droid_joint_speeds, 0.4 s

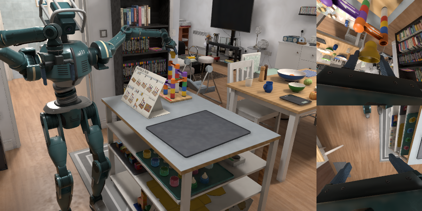R joints 130 39 -106 93 -59 98 -128, 442 -187 431, 0 0 -100, 0 100 0, 110. L joints 55 127 -83 53 97 -52 35, -51 909 352, -13 62 -78, -98 -19 1, 56. Torso joints 473. Base. Camera 1617 -551 779, -73 57 -38, 61 79 1

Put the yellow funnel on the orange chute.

[0.00, 0.00, 0.00, 0.00, 0.00, 0.00, 0.00, 0.00, 0.34, -0.24, -0.11, -0.77, 0.11, -0.05, -0.62, 0.58, 0.000, 0.000, 0.000, 0.000]
